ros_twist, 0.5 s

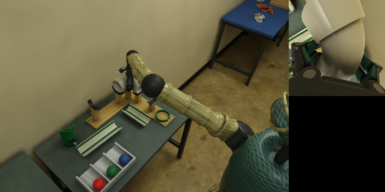R 540 -879 172, 11 0 -99, -10 -99 -1, 104. Base. Camera 733 379 1262, -18 -70 -69, -98 20 5

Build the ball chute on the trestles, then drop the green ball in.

twist: {linear: {x: 0.000, y: 0.000, z: -0.005}, angular: {x: 0.10, y: -0.02, z: 0.01}}
gripper: {position: 0.095}
cmd_vel: {linear: {x: 0.000, y: 0.000}, angular: {z: 0.000}}
